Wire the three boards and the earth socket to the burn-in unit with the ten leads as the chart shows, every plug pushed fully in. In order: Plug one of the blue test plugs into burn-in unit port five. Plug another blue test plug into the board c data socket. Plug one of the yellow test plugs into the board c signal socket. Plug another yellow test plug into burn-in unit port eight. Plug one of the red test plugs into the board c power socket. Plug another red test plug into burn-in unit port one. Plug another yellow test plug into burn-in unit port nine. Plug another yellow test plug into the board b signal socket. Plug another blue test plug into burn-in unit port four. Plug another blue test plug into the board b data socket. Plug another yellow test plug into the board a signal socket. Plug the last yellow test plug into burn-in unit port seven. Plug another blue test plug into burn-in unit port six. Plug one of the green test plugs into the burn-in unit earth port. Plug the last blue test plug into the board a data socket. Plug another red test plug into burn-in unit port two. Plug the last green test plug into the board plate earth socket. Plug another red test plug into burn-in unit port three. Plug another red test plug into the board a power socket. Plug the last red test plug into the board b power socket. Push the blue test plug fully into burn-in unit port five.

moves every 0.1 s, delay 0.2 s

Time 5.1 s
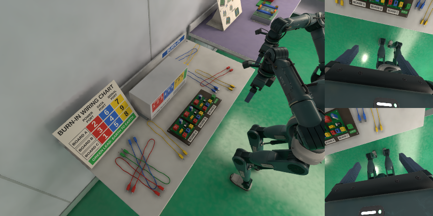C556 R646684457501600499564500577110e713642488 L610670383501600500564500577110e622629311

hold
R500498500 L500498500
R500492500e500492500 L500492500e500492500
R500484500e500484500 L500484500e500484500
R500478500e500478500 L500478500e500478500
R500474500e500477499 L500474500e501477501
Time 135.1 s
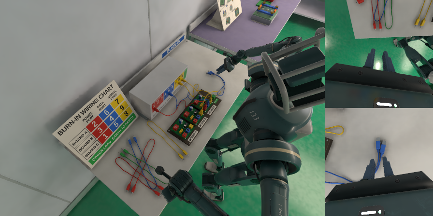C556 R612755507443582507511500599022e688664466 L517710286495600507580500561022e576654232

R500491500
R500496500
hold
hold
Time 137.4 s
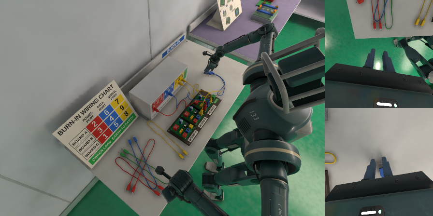C556 R589762512472596508527500596019e655658486 L517710286495600507580500561022e576654232

R507501498
R512500497
R515500495
R516500496
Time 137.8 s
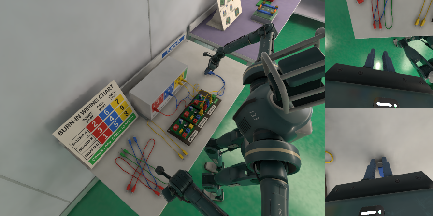C556 R591763512472596508527500596019e655658486 L517710286495600507580500561022e576654232

R514500496
R511500497
R507501498
R502500499
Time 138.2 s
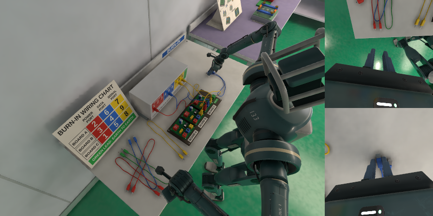C556 R597763510472596509527499596019e657655485 L517710286495600507580500561022e576654232

R498500500
R498500501500500500481
R499500501
hold
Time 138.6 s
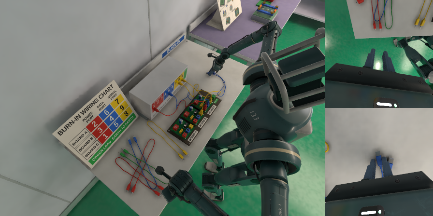C556 R598763510472596508527500596019e658654484 L517710286495600507580500561022e576654232

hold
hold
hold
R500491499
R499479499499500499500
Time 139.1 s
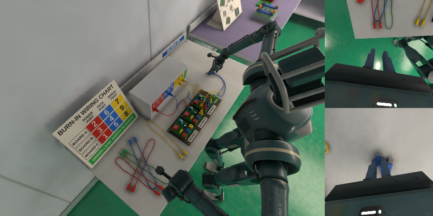C556 R598763510472596508527500596013e658654484 L517710286495600507580500561022e576654232

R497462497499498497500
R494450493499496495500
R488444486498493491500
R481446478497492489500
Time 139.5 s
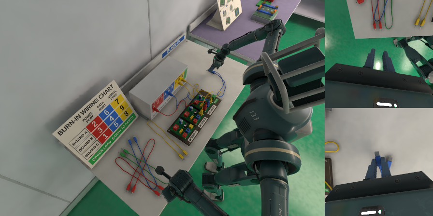C556 R597752509475596507526500597014e660650482 L517710286495600507580500561022e576654232

R473454471497492489500
R467463465498494490500
R461472460499497494500
R458479456
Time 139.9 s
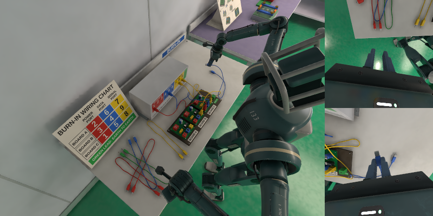C556 R590733501487599502516500599013e661645480 L517710286495600507580500561022e576654232

R457485454500503501500
R456490453500505503500
R458494453500508505500
R459496453500509505500e445578505
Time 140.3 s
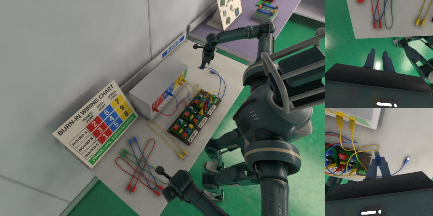C556 R571722480491600502516499599013e651656487 L517710286495600507580500561022e576654232

R460496451501511506500
R460497449502512506500e432551487
R462501447502513505500e435527485
R463503446502513505500e437506484
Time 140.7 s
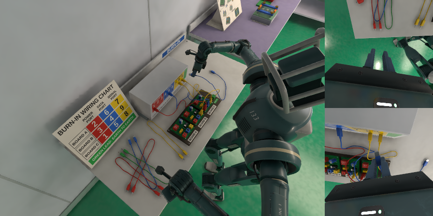C556 R553720460484599505530500595013e629687490 L517710286495600507580500561022e576654232

R465508447502514505500e442495483
R467514448502514505500e446492480
R469525454501512504500e454498477
R470535462501510503500e463509475
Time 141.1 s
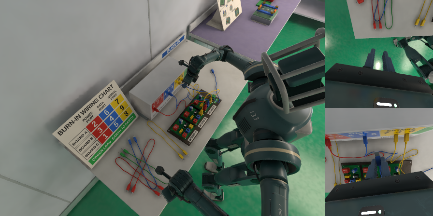C556 R538723438479597513548499588013e602693483 L517710286495600507580500561022e576654232

R473539479500507502500
R477536494
R483527504
R489517506
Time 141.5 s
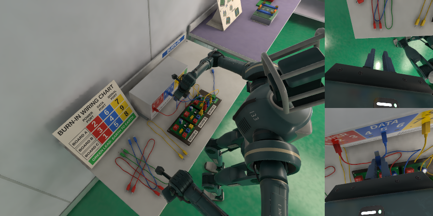C556 R527734425478596518559499581013e586695473 L517710286495600507580500561022e576654232

R494508504
R498503501500501500500
R500501500500501500500
hold
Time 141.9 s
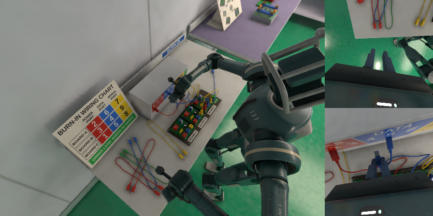C556 R521742427477596517559500581013e585698471 L517710286495600507580500561022e576654232

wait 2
R499500501
R496499502499500499500
R495499502498501498500
R494499502
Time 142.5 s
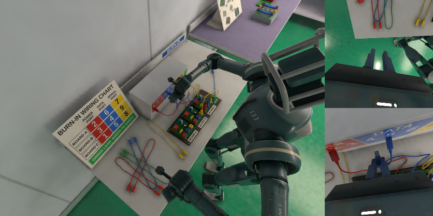C556 R521743427478596517560500580013e585698471 L517710286495600507580500561022e576654232

R495500502
R495500503
R495500504
R495500504
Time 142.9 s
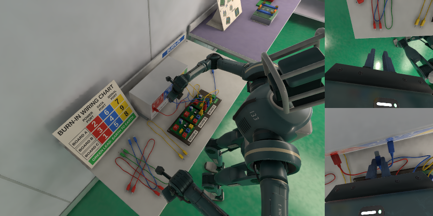C556 R519743428480597516560500580013e584698470 L517710286495600507580500561022e576654232

R495500503
R495499503
R495499503
R495500503
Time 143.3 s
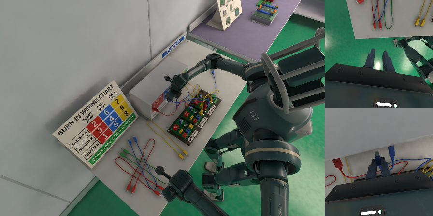C556 R517743429479597516560500580013e584697470 L517710286495600507580500561022e576654232

R495500504
R495500504
R495500505
R494500505
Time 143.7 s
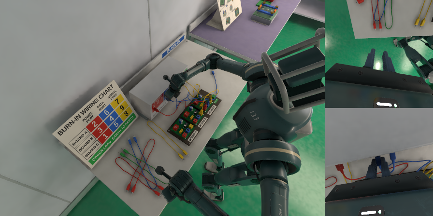C556 R515742431480597515560500580013e583697470 L517710286495600507580500561022e576654232

R493500506501500502500
R492500507
R490500508
R489500509
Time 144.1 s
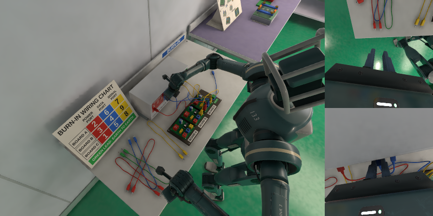C556 R514742431480597515560500580013e583697470 L517710286495600507580500561022e576654232

hold
hold
R497500503
R500500500502501503510
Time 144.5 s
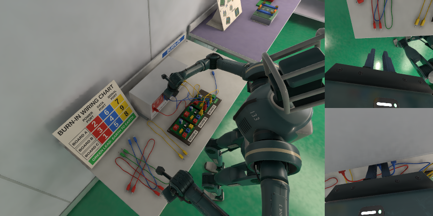C556 R513742432480597515560500580013e583697469 L517710286495600507580500561022e576654232

R500500500501501502509
R501501499
hold
R501499500
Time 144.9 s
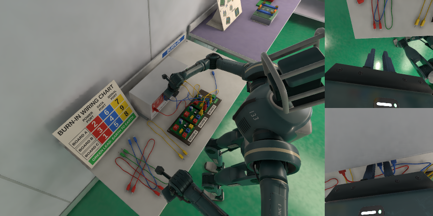C556 R513742432479596516560500580022e583697470 L517710286495600507580500561022e576654232

R502491499
R504480499501500500500
R509463501501502501500e499483506
R515451506502504502500e503477511
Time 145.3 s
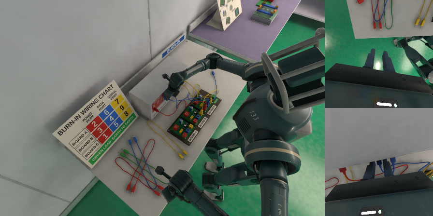C556 R514740432478596516560500580022e583697470 L517710286495600507580500561022e576654232

R525450518503507503500e512476517
R532457530504510505500e525472525
R537469541505512506500e538477529
R540480548506514505500e547484529
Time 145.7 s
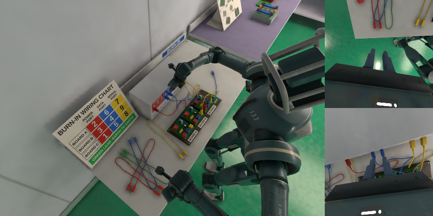C556 R522721436476595521566500575022e585688474 L517711286495600507580500561022e576654232

R541490552507514505500
R541495553507514504500
R543498552506514504500
R544499551505513503500
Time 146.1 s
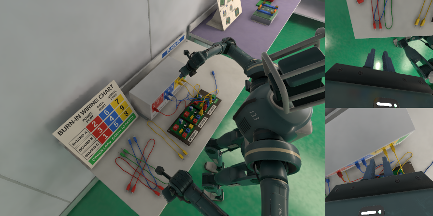C556 R538713456473590534579500561022e604681486 L517710286495600507580500561022e576654232

R546500550505512502500
R547500548505511502500
R548501546504511502500
R549502545504510501500
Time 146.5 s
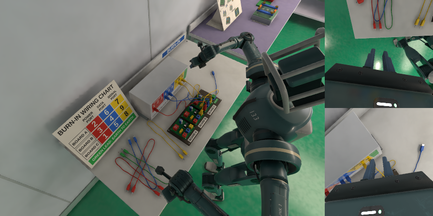C556 R557713478477586546589500546022e630675491 L517710286495600507580500561022e576654232

R550503544504510501500
R551505543504510501500e556476476
R551510541503510501500e549479473
R551516538503511501500
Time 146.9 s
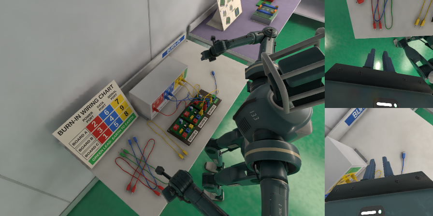C556 R578714497482582554595500532022e658664486 L517710286495600507580500561022e576654232

R551526531503511500500
R546536523502511500500
R537548512502510500500
R526554502501508500500e494507506
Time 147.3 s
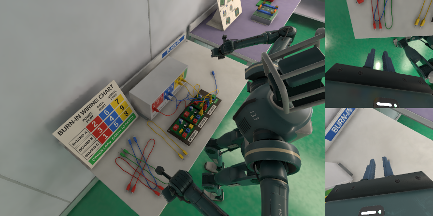C556 R597720510489580559598500519022e675655475 L517710286495600507580500561022e576654232

R515551496501505500500e488513512
R507543495500503500500
R503531496500502500500
R501519498
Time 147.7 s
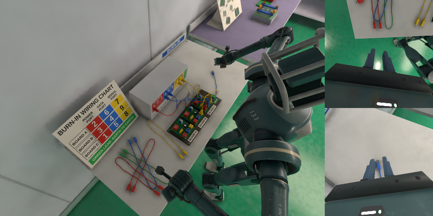C556 R610743512496579562600500507022e674657476 L517710286495600507580500561022e576654232

R500508499
hold
R500500500
hold
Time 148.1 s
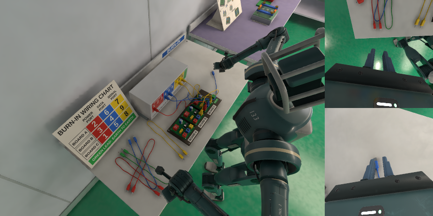C556 R610750511497579562600500505022e670660480 L517710286495600507580500561022e576654232

hold
R495505497500499500500
R490511494
R489517494500498500500
R492521495
R496520497500499500500
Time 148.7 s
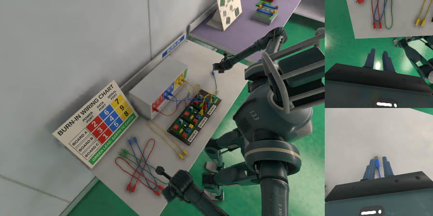C556 R608753510496579562600500506022e667661481 L517710286495600507580500561022e576654232

R498517499
R499512500
R500507500
R500503500
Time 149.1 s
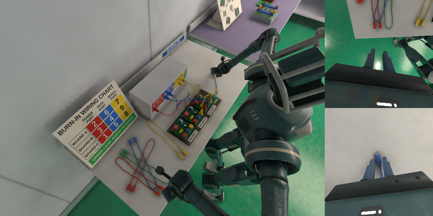C556 R606760509495579562600500508022e661665485 L517710286495600507580500561022e576654232

hold
hold
R500500500500500500478
hold
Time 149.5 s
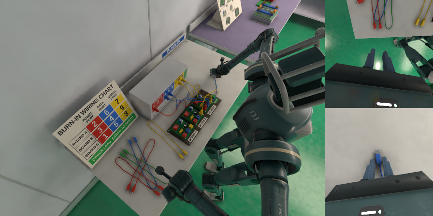C556 R606763509495579562600500508022e660666485 L517710286495600507580500561022e576654232

hold
hold
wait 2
R500491499499500500500
R499479498498500500500
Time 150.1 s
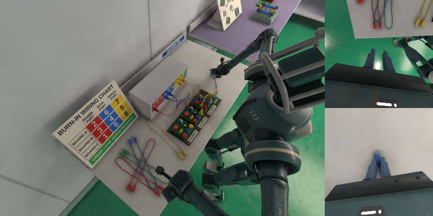C556 R606763509495579562600500508013e660666485 L517710286495600507580500561022e576654232

R497463493495501500500
R495452486490501499500
R493447478485501498500e527488483
R491448471480501498500e521495486
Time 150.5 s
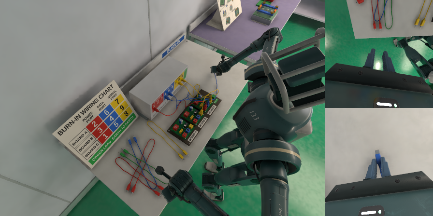C556 R605754508496581559600500507013e665662483 L517710286495600507580500561022e576654232

R490451464476500498500e516499490
R491454459474498498500e508503495
R494456455472495497500e504506499
R497458453471493497500e499507502
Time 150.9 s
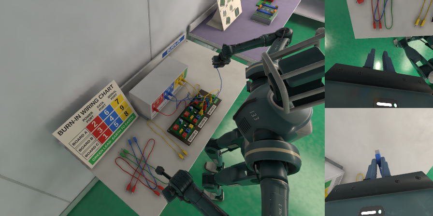C556 R602732496498594535600500506013e674659476 L517710286495600507580500561022e576654232

R500462451471489495500
R502464449473485494500
R501468449475480493500
R499472450478476492500
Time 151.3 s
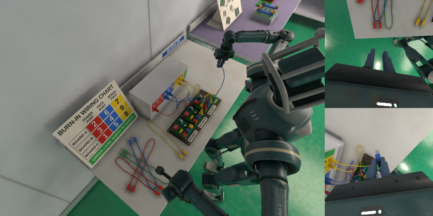C556 R600715477501600496599500516013e675661477 L517710286495600507580500561022e576654232

R493477454481472491500
R486481457485469491500
R478486462489467491500
R474490467493467493500e415519517 Le500500500
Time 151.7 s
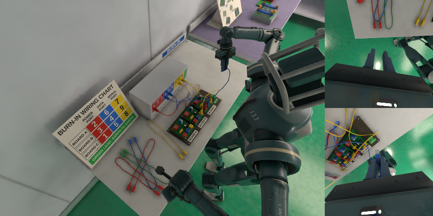C556 R600702456518593468587500548013e663664484 L517710286495600507580500561022e576654232

R475495476496473495500e431505507 Le500499500
R479497483498480497500e450491500 Le500500500
R482498487499483498500e461486497
R481498487499483498500e462485495
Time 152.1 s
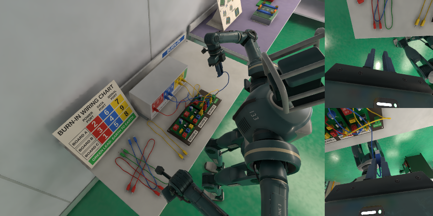C556 R590698442542586471557500582013e631671491 L517710286495600507580500561022e576654232

R473499484499477498500e450481489
R465500479499470498500e438475480
R460501477500466499500e434473471
R460503476500465499500e440471465
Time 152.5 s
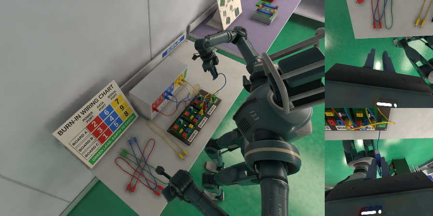C556 R583697437550584480537500593013e612664489 L517710286495600507580500561022e576654232

R462505475500465500500e445476460
R464508472500465500500e451481457
R474514465500466500500e458481455
R488520460500469500500e466478453
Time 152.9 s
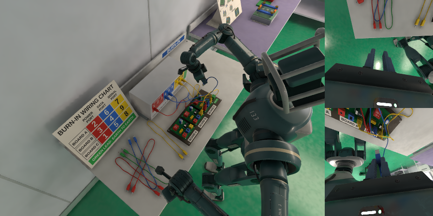C556 R566698428556583507488500599013e586653474 L517710286495600507580500561022e576654232

R507528459501477499500e475475454
R522536463502485497500e479482456
R528544470504489494500e476502460
R526550477506490492500e472522461
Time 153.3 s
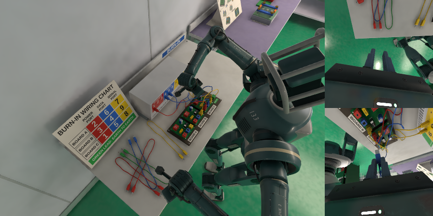C556 R559706411546582534442499581013e570644454 L517710286495600507580500561022e576654232

R517554486508489490500e472536460
R508555493510488490500e475543458
R496548502509489492500e483539468
R487536509507491494500e490531477
